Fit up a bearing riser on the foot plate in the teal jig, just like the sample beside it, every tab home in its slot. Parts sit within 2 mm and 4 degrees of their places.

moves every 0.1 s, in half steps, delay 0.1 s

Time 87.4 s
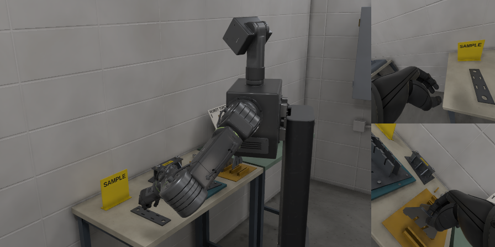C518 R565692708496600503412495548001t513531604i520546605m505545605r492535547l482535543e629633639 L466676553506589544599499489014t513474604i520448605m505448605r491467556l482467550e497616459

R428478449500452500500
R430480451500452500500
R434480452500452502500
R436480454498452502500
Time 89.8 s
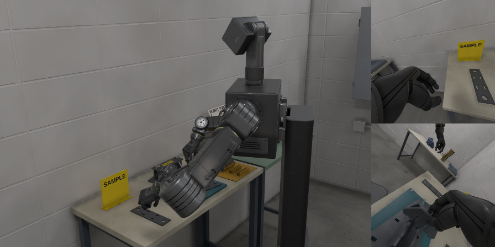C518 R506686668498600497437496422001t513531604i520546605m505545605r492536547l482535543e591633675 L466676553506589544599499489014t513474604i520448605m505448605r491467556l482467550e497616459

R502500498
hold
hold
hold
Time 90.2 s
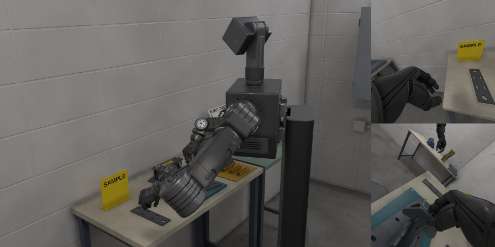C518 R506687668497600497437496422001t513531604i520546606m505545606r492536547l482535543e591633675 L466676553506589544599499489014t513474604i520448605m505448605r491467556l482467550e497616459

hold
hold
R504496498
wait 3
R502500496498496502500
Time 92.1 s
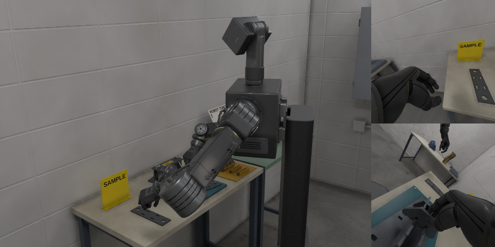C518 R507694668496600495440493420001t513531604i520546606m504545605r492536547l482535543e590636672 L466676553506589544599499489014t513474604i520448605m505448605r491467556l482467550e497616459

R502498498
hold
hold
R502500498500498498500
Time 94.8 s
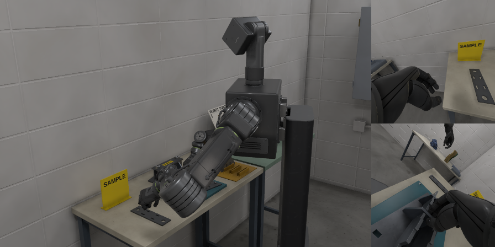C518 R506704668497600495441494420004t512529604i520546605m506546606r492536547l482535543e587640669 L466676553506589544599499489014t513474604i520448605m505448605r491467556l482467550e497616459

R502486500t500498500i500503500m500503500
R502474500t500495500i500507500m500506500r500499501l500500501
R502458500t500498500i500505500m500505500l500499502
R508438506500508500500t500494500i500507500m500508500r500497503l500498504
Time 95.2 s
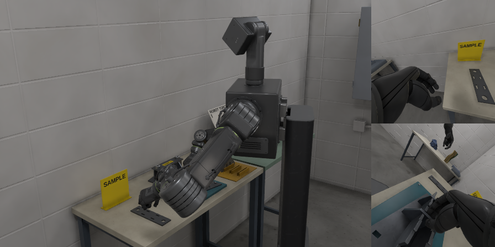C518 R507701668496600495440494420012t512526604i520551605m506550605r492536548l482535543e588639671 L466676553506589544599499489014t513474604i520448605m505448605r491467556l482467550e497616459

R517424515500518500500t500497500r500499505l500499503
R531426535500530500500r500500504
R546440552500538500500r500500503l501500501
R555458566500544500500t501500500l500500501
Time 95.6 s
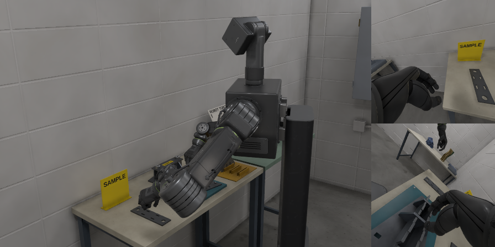C518 R509690671496600496432494427021t512523604i520556605m506556605r492534552l482533546e596632673 L466676553506589544599499489014t513474604i520448605m505448605r491467556l482467550e497616459

R561474572500546500500r500500502l500500501
R561488572500548500500r500500502l500500501
R559496570500548500500l500500501
R557502568500550500500l500500501
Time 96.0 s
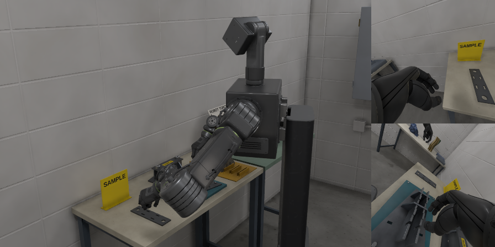C518 R519686683495600497416494447021t513523604i520556605m506557605r492534554l482533548e607629670 L466676553506589544599499489014t513474604i520448605m505448605r491467556l482467550e497616459

R555504566500550498500r500500501l500500501
R554506564500550498500l501500502
R554506562502550498500
R554506560502550500500
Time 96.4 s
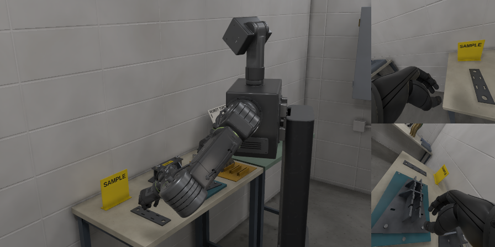C518 R527686694494600498404494472021t513523604i520556605m506557605r492534555l482533549e613629666 L466676553506589544599499489014t513474604i520448605m505448605r491467556l482467550e497616459

R552506560502550500500
R552504560500550500500
R552506560500550498500
R552506562500550500500
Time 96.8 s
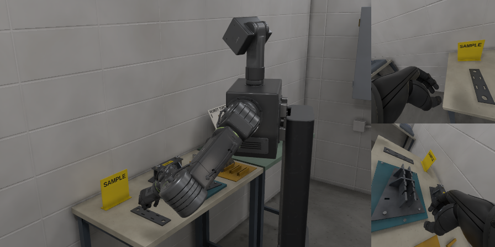C518 R535687704494600499400494500021t513523604i520556605m506557605r492534556l482533550e618629661 L466676553506589544599499489014t513474604i520448605m505448605r491467556l482467550e497616459

R552506562502550500500
R554506564502550500500
R557506566502550498500
R559508570502550498500
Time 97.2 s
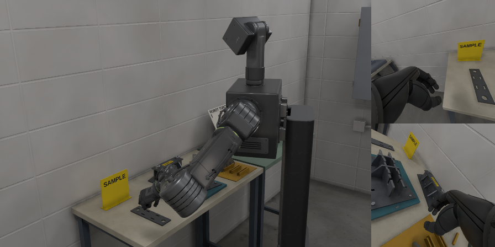C518 R544688714494600501404494527021t513523604i520556605m506557605r492534556l482533550e620630658 L466676553506589544599499489014t513474604i520448605m505448605r491467556l482467550e497616459

R561512572502548498500
R563520574502546500500
R559530570500544500500
R546540554500536500500
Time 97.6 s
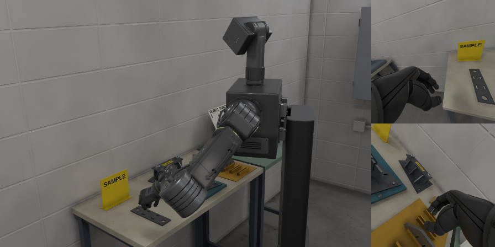C518 R553691726495600502415495552021t513523604i520556605m506557605r492534556l482533550e619632657 L466676553506589544599499489014t513474604i520448605m505448605r491467556l482467550e497616459

R531546537502528498500
R519542519502518498500
R508532508
R504518502
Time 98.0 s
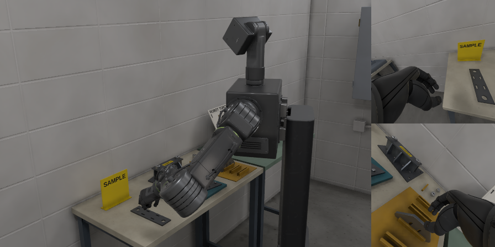C518 R558698733496600503424495564021t513523604i520556605m506557605r492534556l482533550e616634657 L466676553506589544599499489014t513474604i520448605m505448605r491467556l482467550e497616459

R502510498
R502504498
hold
hold
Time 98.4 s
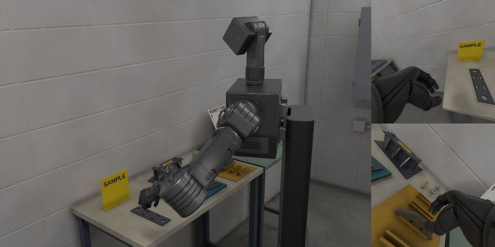C518 R559700733496600503424495565021t513523604i520556605m506557605r492534556l482533550e615635657 L466676553506589544599499489014t513474604i520448605m505448605r491467556l482467550e497616459

R502506496
R502514496
R502526496
R502532496t500502500i500498500m500497500
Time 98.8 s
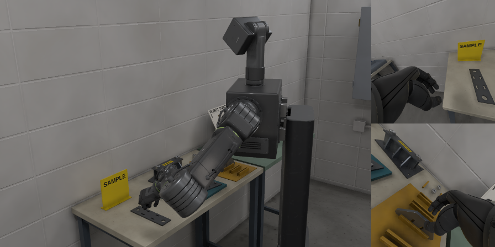C518 R559702733496600503424495565021t513523604i520556605m506557605r492534556l482533550e615636657 L466676553506589544599499489014t513474604i520448605m505448605r491467556l482467550e497616459

R502528498500498500500t500504500i500496500m500494500
R502520498i500496500
Rt500504500i500495500m500494500
Rt500503500i500495500m500494499
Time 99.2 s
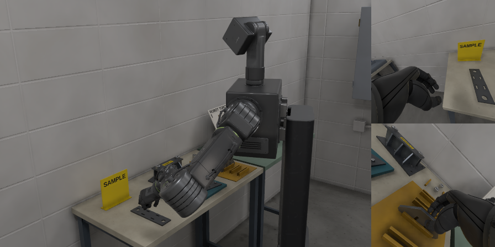C518 R559706733496600503424495564012t513526604i520552605m506551606r492534556l482533550e613637657 L466676553506589544599499489014t513474604i520448605m505448605r491467556l482467550e497616459

R500500498t500503500i500495500m500494500
R500500498t500504500i500495500m500494500
Ri500495500m500495500
R502500498t500499500i500495500m499499499
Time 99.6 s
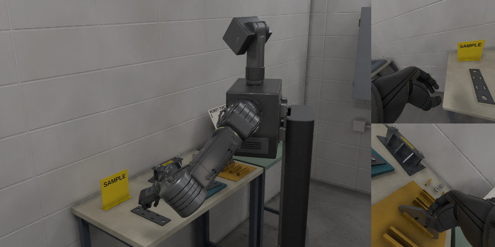C518 R559706732496600503424495564004t513529605i520546605m506545606r492534556l482533550e613638657 L466676553506589544599499489014t513474604i520448605m505448605r491467556l482467550e497616459

Rt500502499i500499499m499497498
Rt501509498i499498499m499495498r500500499l500500499
R502494498t501514495i499496497m499493497r500500497l500500498
R502486498t501515495i499495498m499493497
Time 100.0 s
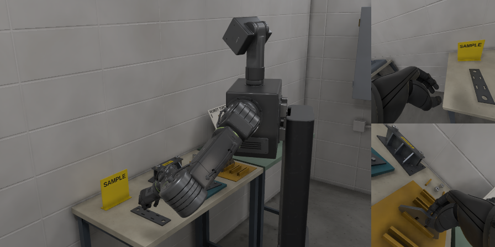C518 R559706732496600503424495564002t513530604i520545605m505544606r492534555l482533549e613637657 L466676553506589544599499489014t513474604i520448605m505448605r491467556l482467550e497616459

R502474500i499494498m499492496l500500498
R500460500m500491496r500500498l500500498
R500452498r500500498
R502448496t501514495r500500498l501500498e522476503
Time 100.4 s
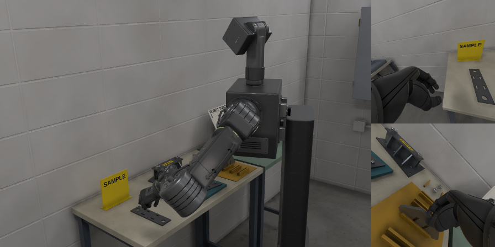C518 R559701733496600503424495564001t513530604i520545605m505544606r492534552l482533547e615636657 L466676553506589544599499489014t513474604i520448605m505448605r491467556l482467550e497616459

R502454496e518478503
R502464498i498494497m499492496r500500498l500501498e514482503
R500478498e508490502
Re504496502 L502500498
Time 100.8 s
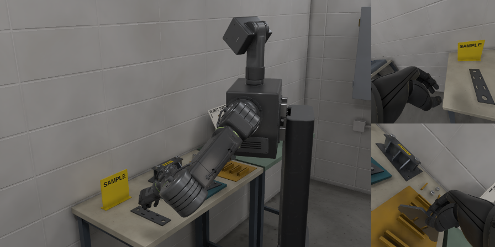C518 R559696732496600503424495564001t513530604i520545605m505544606r492534550l482534545e618633657 L466676553506589544599499489014t513474604i520448605m505448605r491467556l482467550e497616459

R500492498r500501498l500501498
hold
hold
hold
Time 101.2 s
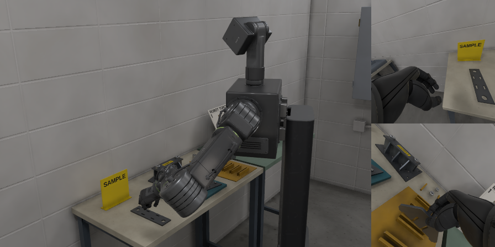C518 R559695733496600503424495564001t513530604i519545605m505543606r492535548l482535543e618633657 L466676553506589544599499489014t513474604i520448605m505448605r491467556l482467550e497616459

R496494490500496500500i499494498r499501499
R489492482500492500500
R479488469500484500500
R470482459500476500500
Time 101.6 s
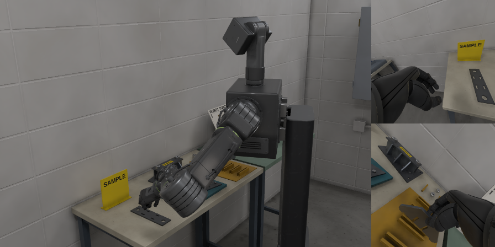C518 R557695730496600503421495561001t513530604i520545605m505543606r491536547l482535543e618632657 L466676553506589544599499489014t513474604i520448605m505448605r491467556l482467550e497616459

R462478447500466502500
R456476442500458502500
R456478440500454502500
R458478442500452500500
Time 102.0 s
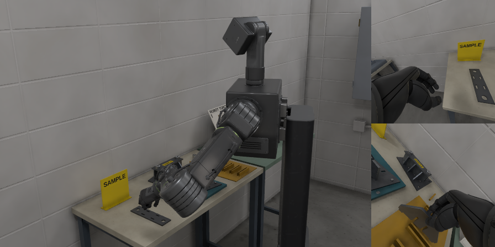C518 R550691722495600503410495544001t513530604i520545605m505544606r491536547l482535543e620631657 L466676553506589544599499489014t513474604i520448605m505448605r491467556l482467550e497616459

R460478445500452500500
R460478447500452500500
R462480447500452500500
R462478449500452502500t499514495r500501500
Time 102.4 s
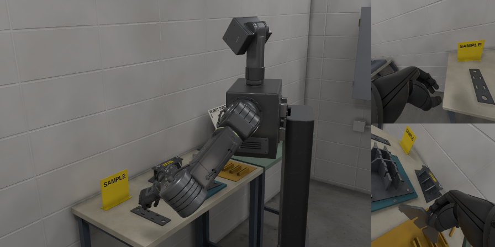C518 R544689713495600502402495518001t513530604i520545605m505543606r491536547l482535543e619629659 L466676553506589544599499489014t513474604i520448605m505448605r491467556l482467550e497616459

R464480451500452502500
R464480451500450502500
R464480451500450500500
R464480453500452500500
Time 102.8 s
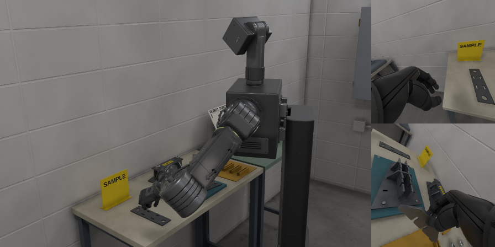C518 R537686706494600501401495491001t512530604i520545605m505544606r491536547l482535543e617628663 L466676553506589544599499489014t513474604i520448605m505448605r491467556l482467550e497616459

R466480453500452500500
R466480451500452500500e475486531
R464480451500452500500e473484533
R464480449500452500500e471484533
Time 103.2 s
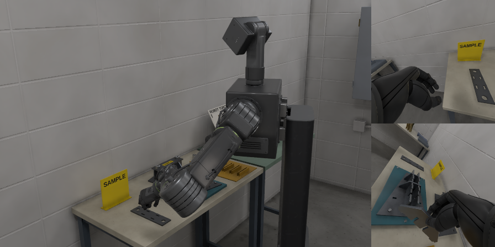C518 R531683698495600500407495464001t512530604i520545605m505544606r491536547l482535543e613626667 L466676553506589544599499489014t513474604i520448605m505448605r491467556l482467550e497616459

R462480449500452500500
R460478447500452500500
R458480444500452500500
R456484442500452500500
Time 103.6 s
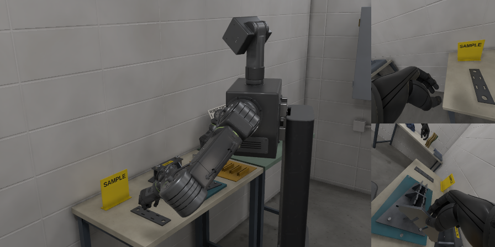C518 R525681690495600499420495440001t512530604i520545605m505544606r491536547l482535543e608624673 L466676553506589544599499489014t513474604i520448605m505448605r491467556l482467550e497616459

R456494440500456500500
R460506443500460500500
R470522457500468502500
R483530473500476502500
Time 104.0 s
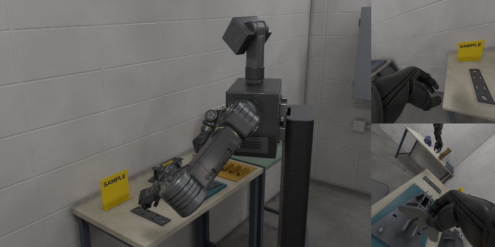C518 R518681681496600498436496423001t512530604i520545605m505544606r491536547l482535543e600624677 L466676553506589544599499489014t513474604i520448605m505448605r491467556l482467550e497616459

R491530486
R498524492
R500514496500498500500
R502506498
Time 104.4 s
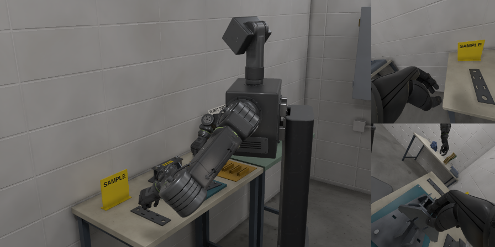C518 R516686679496600497441495419001t512530604i520545605m505544606r491536547l482535543e597627677 L466676553506589544599499489014t513474604i520448605m505448605r491467556l482467550e497616459

hold
hold
hold
R502498498m499491495
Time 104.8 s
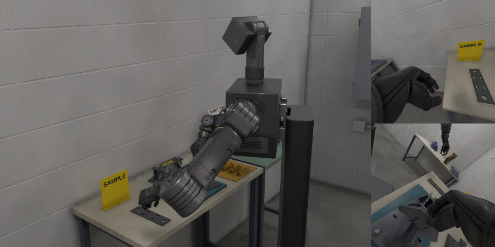C518 R516687679496600497441495419001t512530604i520545605m505544606r491536547l482535543e597627677 L466676553506589544599499489014t513474604i520448605m505448605r491467556l482467550e497616459

R500502496498502502500
R500504496
R500504496498502502500
R500506496
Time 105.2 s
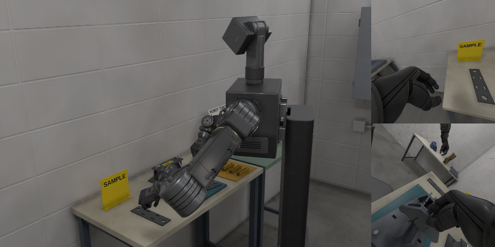C518 R516688679495600496441494420001t512530604i520545605m504543606r491536547l482535543e597628676 L466676553506589544599499489014t513474604i520448605m505448605r491467556l482467550e497616459

R502508496
R502510498
R502514498
R502518498
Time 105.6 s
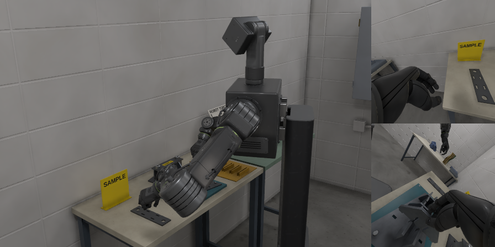C518 R516690679495600496440494420001t512530604i520545605m504543606r491536547l482535543e596629675 L466676553506589544599499489014t513474604i520448605m505448605r491467556l482467550e497616459

R502524498
R502522498
R502520498
hold
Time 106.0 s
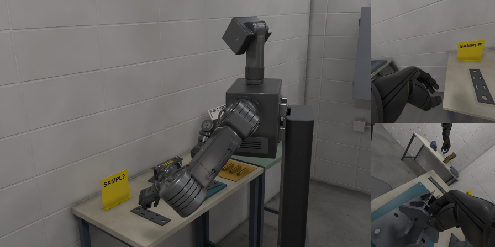C518 R516694679495600496440494420001t512530604i520545605m504543606r491536547l482535543e595631674 L466676553506589544599499489014t513474604i520448605m505448605r491467556l482467550e497616459

R502504498
hold
hold
hold
R502500498
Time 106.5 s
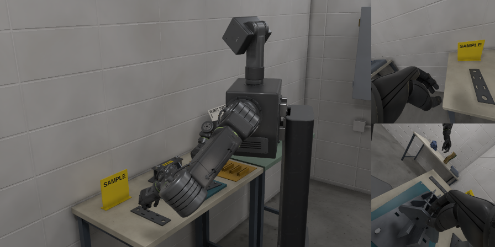C518 R516695679495600496440494420001t512530604i520545605m504543606r491536547l482535543e595631674 L466676553506589544599499489014t513474604i520448605m505448605r491467556l482467550e497616459

R502502498498500498500
R502506498
R502508498
R502512498
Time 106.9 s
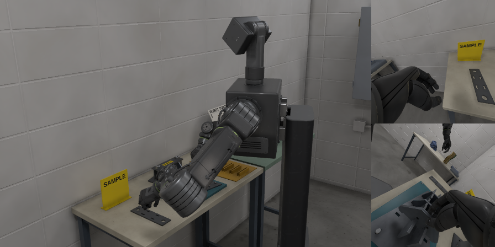C518 R516696679496600495440494420001t512530604i520545605m504543606r491536547l482535543e594632674 L466676553506589544599499489014t513474604i520448605m505448605r491467556l482467550e497616459

R502514498
R502518498
R500522498
R500522498t499514495
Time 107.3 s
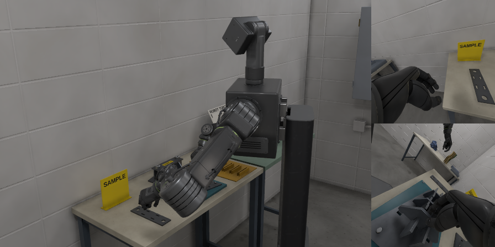C518 R516699679496600495440493420001t512530604i520545605m504543606r491536547l482535543e593634673 L466676553506589544599499489014t513474604i520448605m505448605r491467556l482467550e497616459

R502520498
R502514498
R502512498
R502510498
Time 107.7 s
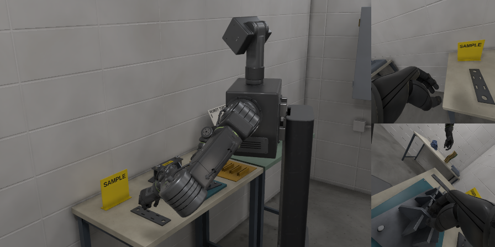C518 R516703679496600495440493420001t512530604i520545605m504543606r491536547l482535543e592635672 L466676553506589544599499489014t513474604i520448605m505448605r491467556l482467550e497616459

R502508498
hold
hold
R502500498
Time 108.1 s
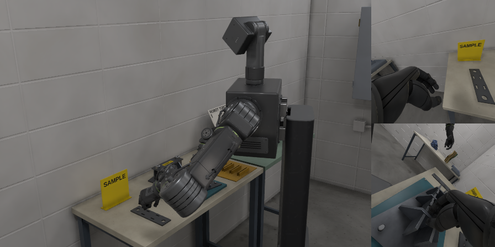C518 R516704679496600495440494420003t512529605i519545605m504544606r491536547l482535543e592636672 L466676553506589544599499489014t513474604i520448605m505448605r491467556l482467550e497616459

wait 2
Rt499507498i499497499m501495498
Rt501500500i500501500m500499500
R500498498t500499500m500501500
R502496498t500499500i500502500m499502500
R502492498t500498500i500503500m499503500
R502486498t500498500i500504500m499503500
R500472498t500496499i500508500m500509499r500498502l500499503
R500458498t500499500i501506500m500507499r500498503
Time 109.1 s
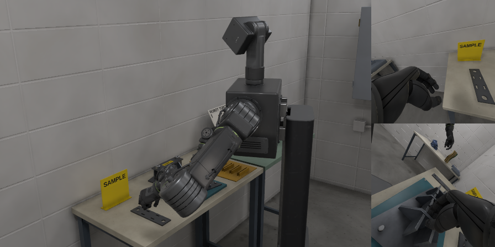C518 R516703679496600495440494420008t512526605i519548605m503547606r491536547l482535543e593635672 L466676553506589544599499489014t513474604i520448605m505448605r491467556l482467550e497616459

R492444492t501494500i501509500m502512499r500499502l500499502e509470522
R481438481t501490500i501511500m502512500r500499505l501498503e505472522
R459446464t501485500i500514500m502514500e487486517
R436464444500502498500t500482500i500516500m501515500l501499503e466508505
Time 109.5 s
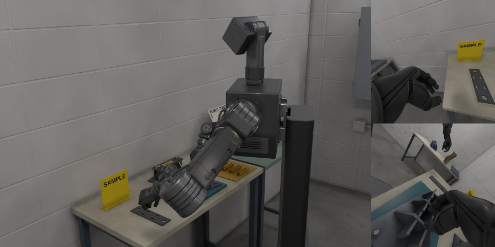C518 R514694677496600495440494420028t513519605i520559605m505560605r492534551l482533546e594631675 L466676553506589544599499489014t513474604i520448605m505448605r491467556l482467550e497616459

R415484429t500481500i500517500m500517500r500500502
R403500418502504498500t500488500r500500502
R397508412502504500500i500507500m500507500l500500501
R395512410502504500500l500500501
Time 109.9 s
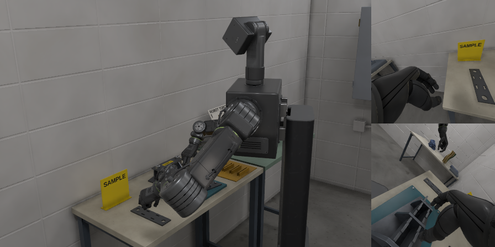C518 R501692666498600496439495421065t513500605i520578605m505578605r492534555l482532549e583637674 L466676553506589544599499489014t513474604i520448605m505448605r491467556l482467550e497616459

R392514408502504500500l500500501
R392514408502506500500
R392514408502506500500
R392514408502506500500
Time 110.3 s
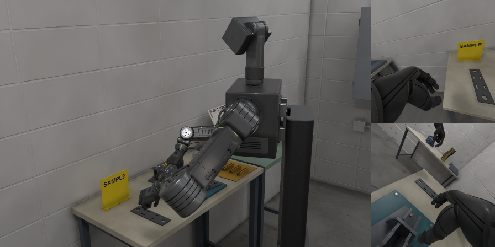C518 R483694652499600497437497422067t513499605i520579605m505579605r492534555l482532550e567644667 L466676553506589544599499489014t513474604i520448605m505448605r491467556l482467550e497616459

R393516410504506500500
R393518410
R395524410504504500500
R399532412502504500500
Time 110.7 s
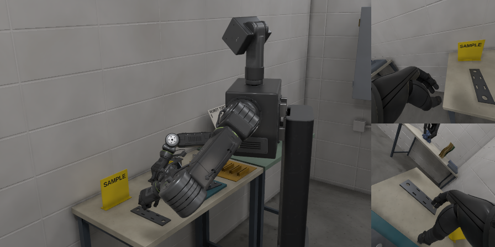C518 R465697637500600498435499424067t513499605i520579605m505579605r492534555l482532550e550648658 L466676553506589544599499489014t513474604i520448605m505448605r491467556l482467550e497616459

R409548419502504500500
R421562431
R446566450502502502500
R469564469502502502500
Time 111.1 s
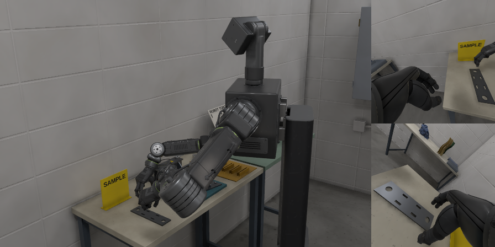C518 R450706625501600499433500426067t513499605i520579605m505579605r492534555l482532550e535648646 L466676553506589544599499489014t513474604i520448605m505448605r491467556l482467550e498616458

R487550486
R498536494
R502520498
R504510500
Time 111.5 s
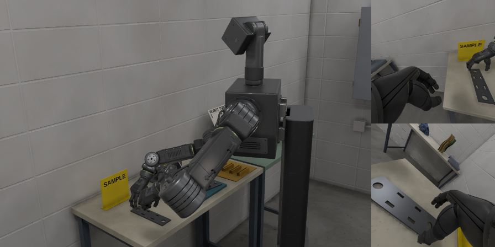C518 R447713622500600500433500426067t513499605i520579605m505579605r492534555l482532550e532648641 L466676553506589545599499489014t513474604i520448605m505448605r491467556l482467550e498616458

hold
hold
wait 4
R502500504
hold
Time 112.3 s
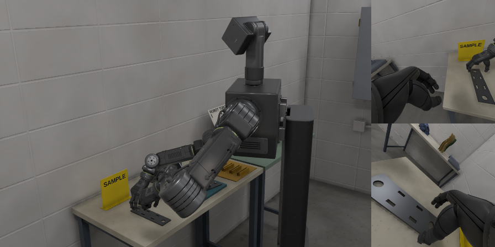C518 R447714622500600500433500426067t513499605i520579605m505579605r492534555l482532550e532648641 L466676553506589545599499489014t513474604i520448605m505448605r491467556l482467550e498616458

hold
hold
R504498500
hold
hold
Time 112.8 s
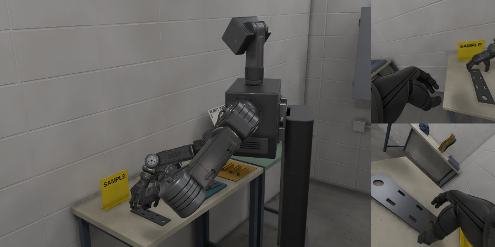C518 R447715622500600500433500426067t513499605i520579605m505579605r492534555l482532550e532648641 L466676553506589545599499489014t513474604i520448605m505448605r491467556l482467550e498616458

R500506498
R498514498
R498524496
R500530498
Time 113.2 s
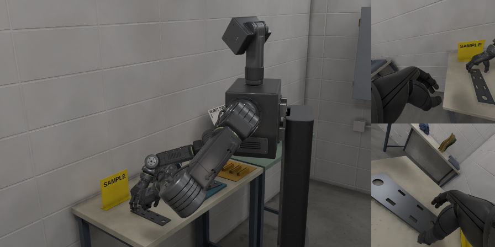C518 R447717622500600500433500426067t513499605i520579605m505579605r492534555l482532550e530648640 L466676553506589544599499489014t513474604i520448605m505448605r491467556l482467550e498616458

R502528500
R502520500
R504512502
hold
